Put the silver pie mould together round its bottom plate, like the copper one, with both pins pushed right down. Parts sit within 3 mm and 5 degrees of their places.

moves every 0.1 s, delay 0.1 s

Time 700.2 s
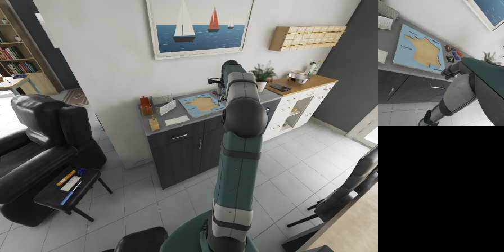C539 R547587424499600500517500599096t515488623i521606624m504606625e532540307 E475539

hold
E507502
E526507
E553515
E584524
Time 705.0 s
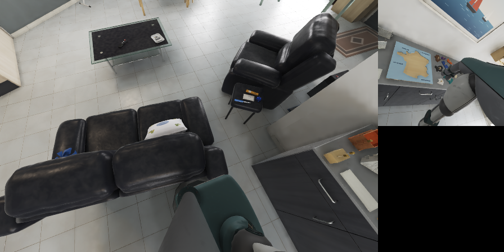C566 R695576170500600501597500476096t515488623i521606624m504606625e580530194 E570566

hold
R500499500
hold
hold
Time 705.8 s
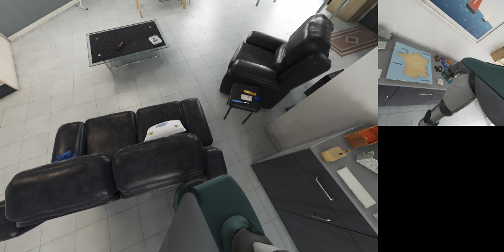C566 R697577177500600501598500479096t515488623i521606624m504606625e581530197 E568566

E396482
E371477
E353474
E344473
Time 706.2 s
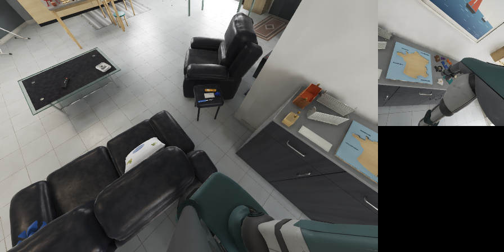C561 R701578267500600501597500524096t515488623i521606624m504606625e589532234 E542561

E345473
E356475
E377478
E404483
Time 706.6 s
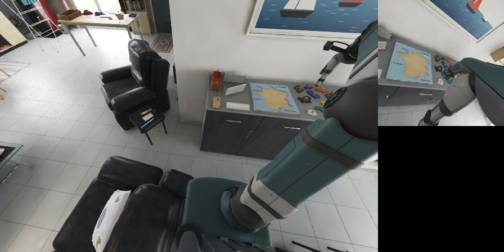C554 R637580381499600501562500578096t515488623i521606624m504606625e568534286 E504554

E438489
hold
hold
hold
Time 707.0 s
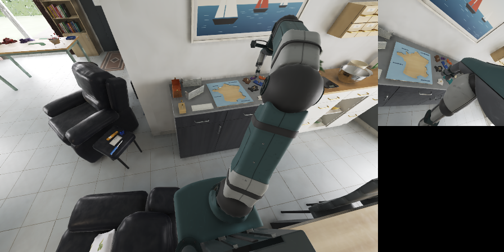C552 R591581411499600500539500592096t515488623i521606624m504606625e550535301 E489552

hold
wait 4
B500500498
B500500496
B500500494
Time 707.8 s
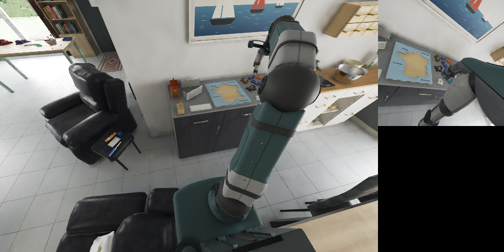C552 R590581412499600500538500592096t515488623i521606624m504606625e550535302 E488552

B500500492
B500500490
B500500488
B500500487
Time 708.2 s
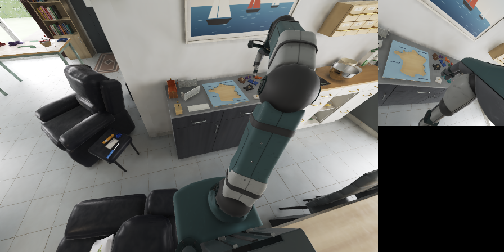C552 R590581412499600500538500592096t515488623i521606624m504606625e550535302 E488552

B500500486
B500500486
B500500485
B500500484
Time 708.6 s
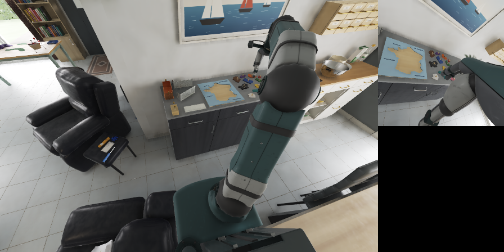C552 R590581412499600500538500592096t515488623i521606624m504606625e550535302 E488552

B500500483
B500500483
B500500482
B500500483
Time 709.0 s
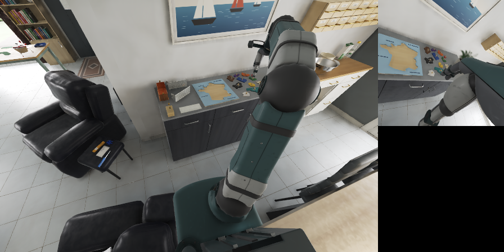C552 R590581412499600500538500592096t515488623i521606624m504606625e549535302 E488552

B500500483
B500500484
B500500485
B500500486
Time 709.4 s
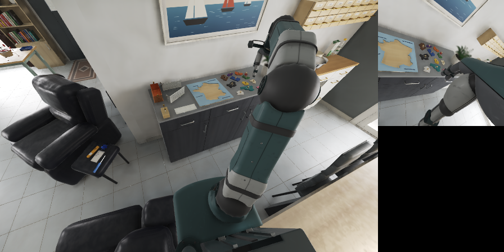C552 R590581412499600500538500592096t515488623i521606624m504606625e549535302 E488552

B500500487
B500500488
B500500490
B500500492
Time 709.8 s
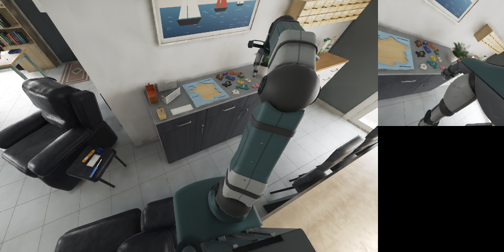C552 R590581412499600500538500592096t515488623i521606624m504606625e550535302 E488552

B500500493
B500500495
B500500497
hold
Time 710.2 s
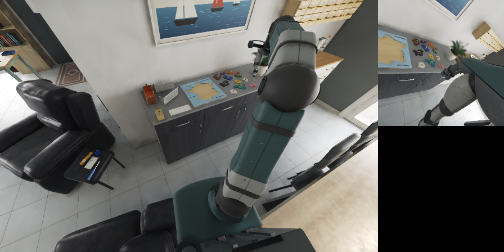C552 R590581412499600500538500592096t515488623i521606624m504606625e550535302 E488552

hold
hold
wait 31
R493502491493499503500
R485505482485498506500
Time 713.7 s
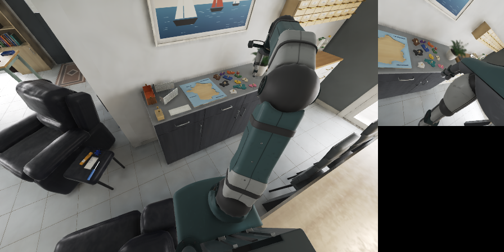C552 R589581412499600499538501593096t515488623i521606624m504606625e550535302 E488552

R478508474479497508500
R473511469474497509500
R471511465471496510500
R470512464471496510500
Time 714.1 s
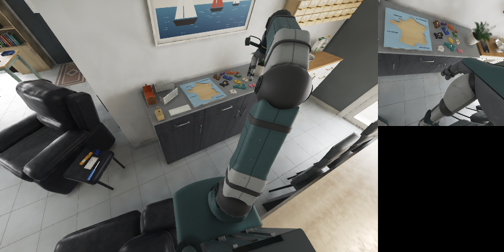C552 R579585398488593466532536588096t515488623i521606624m504606625e550537305 E488552

R472511468473496509500
R476510472476497508500
R481509477480497506500
R485506482485497505500
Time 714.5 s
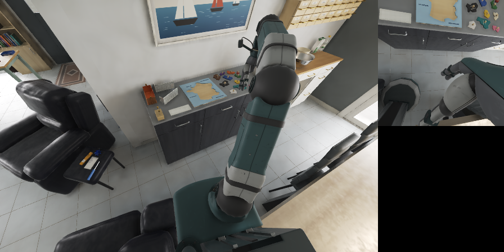C552 R567589384480572434521569569096t515488623i521606624m504606625e550540312 E488552

R492503490491499503500
R498501497497500501500
hold
hold
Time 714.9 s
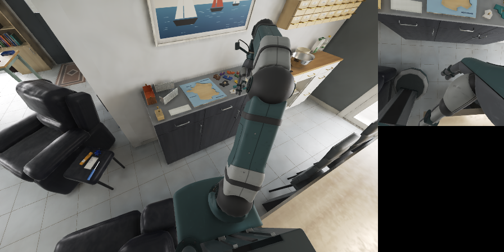C552 R564590380479564426518577562096t515488623i521606624m504606625e549542314 E488552

B500500501
B496500508
B490500522
R499499498 B484499537
B478499550
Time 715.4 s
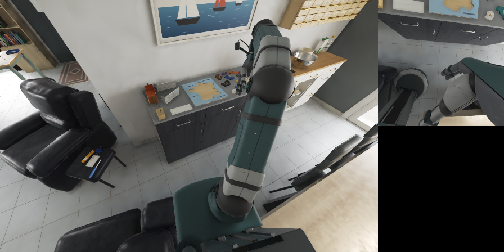C552 R564590380479564426518577562096t515488623i521606624m504606625e549542313 E488552

R498499499 B473499560
B470498567
B469498571
R499500500 B470498569
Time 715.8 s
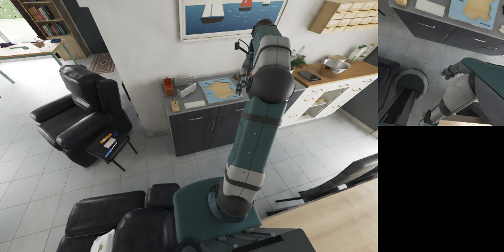C552 R564590380479564426518577562096t515488623i521606624m504606625e549542314 E488552

B471498564
B474498557
B479499546
R501500500 B485499533
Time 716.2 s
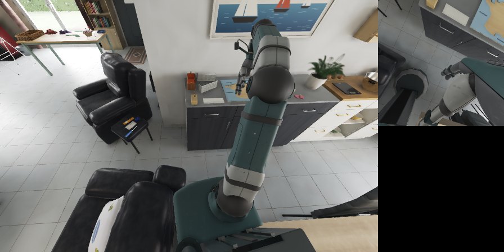C552 R564590380479564426518577562096t515488623i521606624m504606625e549542314 E488552

R502501501 B492499519
B498500504
R502500501 B500500489
B500500476
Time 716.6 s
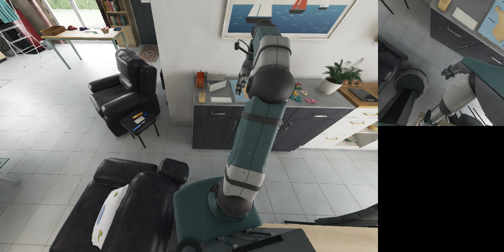C552 R564590380479564426518577562096t515488623i521606624m504606625e549542314 E488552

R502500499 B500500464
R502500499 B500500453
B500500443
B500500435
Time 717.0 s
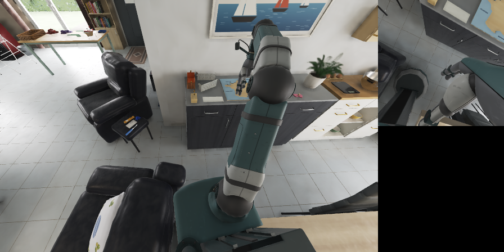C552 R564590380479564426518577562096t515488623i521606624m504606625e549542314 E488552

R501500500 B500500429
B500500426
R501500499 B500500424
B500500425
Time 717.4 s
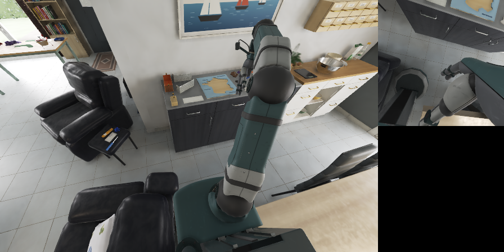C552 R565590380479564426518577562096t515488623i521606624m504606625e549542314 E488552

B500500429
B500500435
B500500442
B500500451
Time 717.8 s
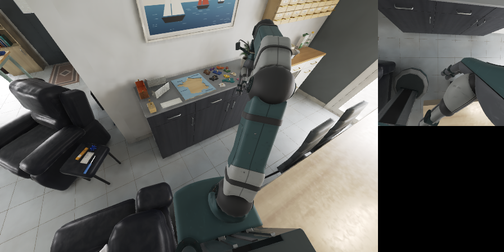C552 R565590379479564426518577562096t515488623i521606624m504606625e549542314 E488552

R499500501 B500500462
B500500473
R498500500 B500500487
B503500498
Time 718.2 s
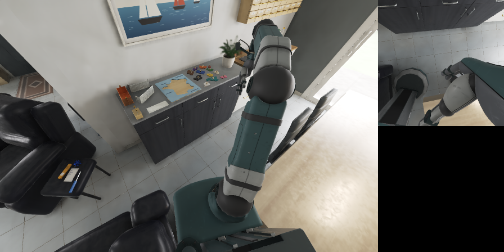C552 R565590380479564426518577562096t515488623i521606624m504606625e549542314 E488552

R498499500 B510500504
B519500507
B529500511
B538500514
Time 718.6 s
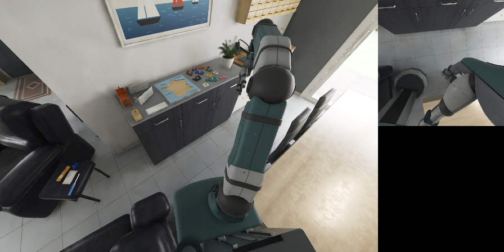C551 R564590380479564427518576562096t515488623i521606624m504606625e549542315 E488552

B546500516
B552501518
B558501520
R499501501 B563501520
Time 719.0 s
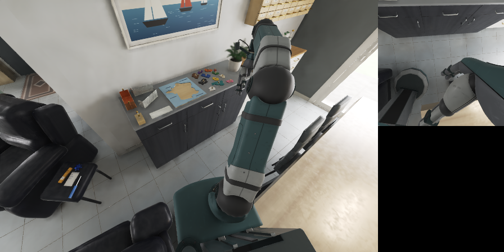C552 R564590380479564426518577562096t515488623i521606624m504606625e549542314 E488552

B566501521
R499500501 B568501523
B568502522
B567502522
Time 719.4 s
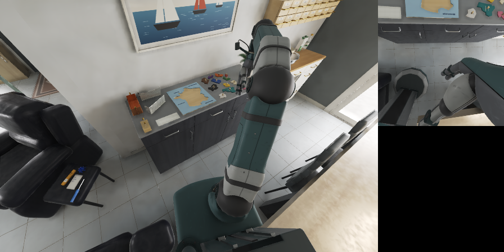C552 R564590380479564426518577562096t515488623i521606624m504606625e549542314 E488552

B565501520
B561501518
R501500499 B556501518
B549501516
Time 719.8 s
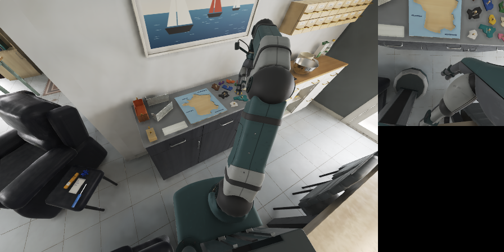C552 R564590380479564426518577562096t515488623i521606624m504606625e549542313 E488552

B542501513
B534501510
B525500507
B516500504
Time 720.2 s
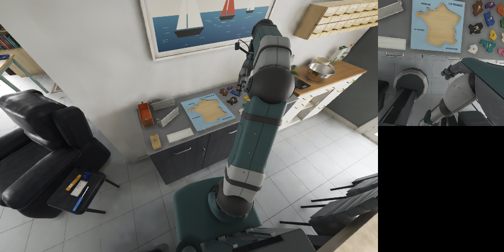C552 R564590380479564426518577562096t515488623i521606624m504606625e549542313 E488552

R501499498
hold
hold
hold
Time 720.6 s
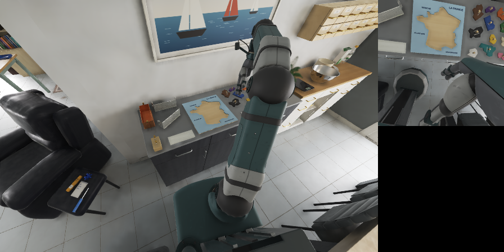C552 R564590380479564426518577562096t515488623i521606624m504606625e549542314 E488552

hold
R489506508503497499500t500505501i500495501m500494500
R476513514506494498500t500512501i500488501m500488500
R465519521509492498500t500511501i500486501m500488500
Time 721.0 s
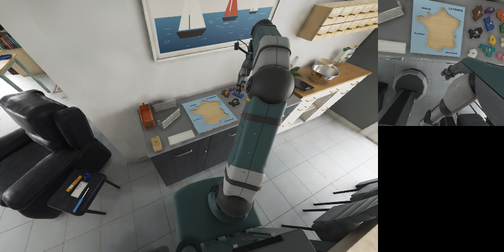C552 R562591381480566427517575563096t515489623i521605625m504605625e548542314 E488552

R459523526511491498500t500513500i500488500m500488500
R456525528513490498500t500512500i500489500m500488500
R454526529514490499500t500512500i500489500m500488500
R453527530514490499500t500513500i500489500m500488500
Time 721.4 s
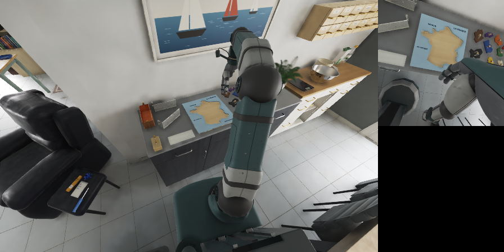C552 R546601392492577436510564576070t515504624i521588626m504590625e541541315 E488552

R453528530514491500500t500512500i500489500m500488500
R453528530514492500500t500510500i500488500m500488500
R453527529514492501500t500509500i500488500m500488500
R453528529514492501500t500509500i500494500m500495500
